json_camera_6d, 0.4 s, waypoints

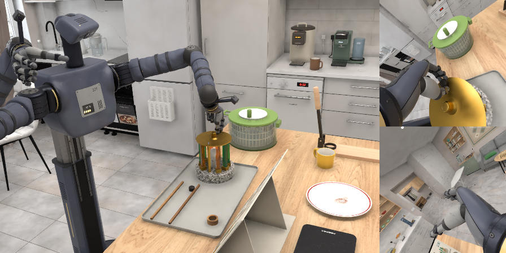R -355 -160 976, 93 22 -31, -37 35 -86, 96, tips 15 -12 123, 21 106 124, 4 106 125, -13 107 122, -28 104 102. L 124 13 1658, 6 92 40, -26 40 -88, 17, tips 15 -31 124, 24 -63 125, 6 -64 125, -10 -40 63, -21 -39 57. Camera 866, -6 -92 -40
{"right": {"position": [-0.355, -0.160, 0.976], "rotation": [0.083, -0.912, -0.402, -0.370, 0.346, -0.862], "gripper": 0.096, "thumb": [0.015, -0.012, 0.123], "index": [0.021, 0.106, 0.124], "middle": [0.004, 0.106, 0.125], "ring": [-0.013, 0.107, 0.122], "little": [-0.028, 0.104, 0.102]}, "left": {"position": [0.124, 0.013, 1.658], "rotation": [0.964, 0.050, -0.261, -0.259, 0.397, -0.880], "gripper": 0.017, "thumb": [0.015, -0.031, 0.124], "index": [0.024, -0.063, 0.125], "middle": [0.006, -0.064, 0.125], "ring": [-0.010, -0.040, 0.063], "little": [-0.021, -0.039, 0.057]}}

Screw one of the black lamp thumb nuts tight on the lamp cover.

{"right": {"position": [-0.356, -0.161, 0.976], "rotation": [0.083, -0.912, -0.402, -0.370, 0.346, -0.862], "gripper": 0.096, "thumb": [0.015, -0.012, 0.123], "index": [0.021, 0.106, 0.124], "middle": [0.004, 0.106, 0.125], "ring": [-0.013, 0.107, 0.122], "little": [-0.028, 0.104, 0.102]}, "left": {"position": [0.123, 0.012, 1.658], "rotation": [0.582, 0.292, -0.759, -0.811, 0.274, -0.517], "gripper": 0.002, "thumb": [0.016, -0.039, 0.122], "index": [0.024, -0.058, 0.124], "middle": [0.006, -0.062, 0.125], "ring": [-0.010, -0.040, 0.060], "little": [-0.021, -0.039, 0.055]}}
